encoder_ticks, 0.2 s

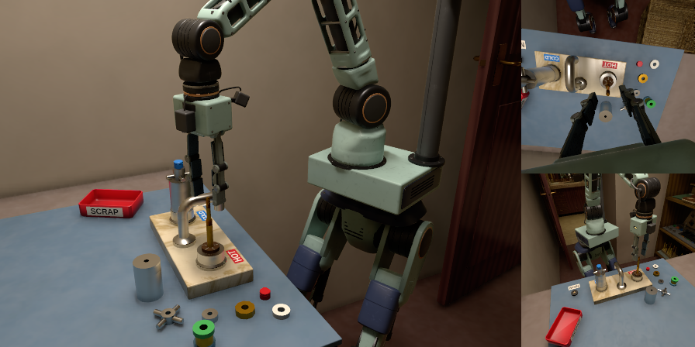R joints 20 19 18 102 -7 61 -1, 490 -38 211, -1 0 -100, -3 100 0, 51. Torso joints 363. Base. Camera 992 601 581, -66 -65 -39, -70 71 0
2274,2262,2256,3205,1974,2744,2035,51,363,0,0,2048

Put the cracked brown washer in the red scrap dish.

2266,2296,2249,3242,1959,2675,2046,51,363,0,0,2048
